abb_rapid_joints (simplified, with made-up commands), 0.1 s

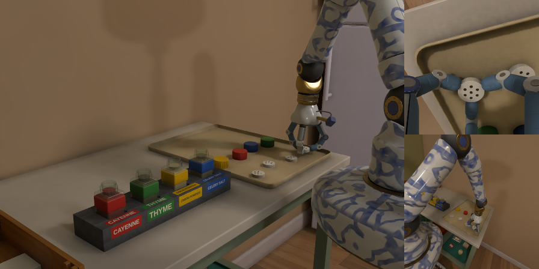R joints 28 27 -1 121 0 30 -76, 402 -188 15, 1 -1 -100, 68 73 0, 31, tips 0 -24 132, 20 11 132, -20 12 132. Torso joints 522. Base. Camera -204 930 444, 64 -71 -29, -74 -67 0
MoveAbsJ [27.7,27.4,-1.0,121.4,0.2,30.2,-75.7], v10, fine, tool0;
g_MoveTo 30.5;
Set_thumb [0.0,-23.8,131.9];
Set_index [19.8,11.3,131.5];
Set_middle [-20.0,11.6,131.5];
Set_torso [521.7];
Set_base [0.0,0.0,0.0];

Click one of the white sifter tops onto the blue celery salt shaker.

MoveAbsJ [27.7,26.5,-1.0,121.3,0.1,31.3,-75.6], v80, fine, tool0;
g_MoveTo 15.6;
Set_thumb [0.0,-22.1,130.7];
Set_index [16.9,9.7,130.5];
Set_middle [-16.6,9.8,130.0];
Set_base [0.1,0.1,0.0];
